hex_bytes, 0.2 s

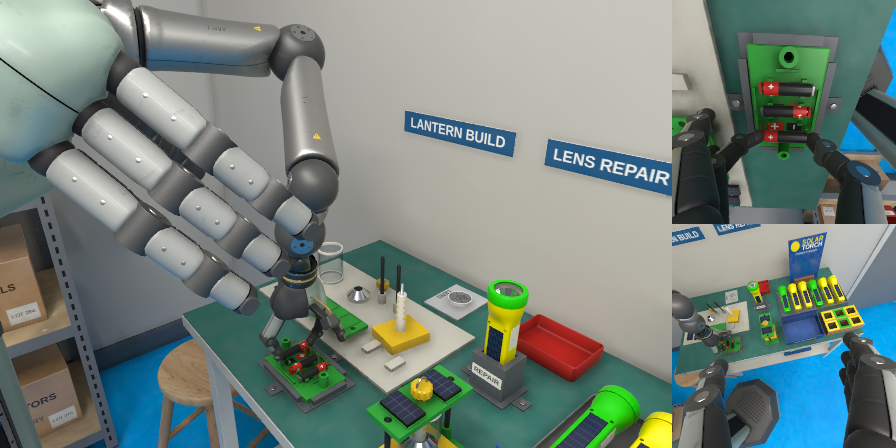R -74 103 272, 58 73 35, 48 3 -88, 126, tips 0 -75 145, 23 74 147, 0 74 147, -23 74 147. L -82 538 698, -9 99 13, -82 0 -57, 46, tips 0 34 145, 23 -82 143, 0 -30 146, -23 -83 143. Base. Camera 587, -1 41 91, 100 2 0

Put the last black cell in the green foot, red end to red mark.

800800800800800800000800800800800800800800800800800800800806802827800800800BFA800800800800800800800800800800800800800800800
